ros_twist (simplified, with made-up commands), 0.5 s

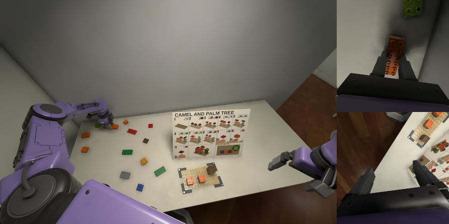R 370 -300 1086, 0 0 -100, 26 97 0, 94. L 462 593 781, 0 0 -100, 94 35 0, 31. Base. Camera 123 28 1537, 61 23 -76, 35 -93 0

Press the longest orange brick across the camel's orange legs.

right_twist: {linear: {x: 0.000, y: 0.000, z: 0.000}, angular: {x: 0.00, y: 0.00, z: 0.00}}
right_gripper: {position: 0.094}
left_twist: {linear: {x: -0.037, y: -0.180, z: 0.047}, angular: {x: 0.00, y: 0.01, z: 0.05}}
left_gripper: {position: 0.001}
cmd_vel: {linear: {x: 0.000, y: 0.000}, angular: {z: 0.000}}
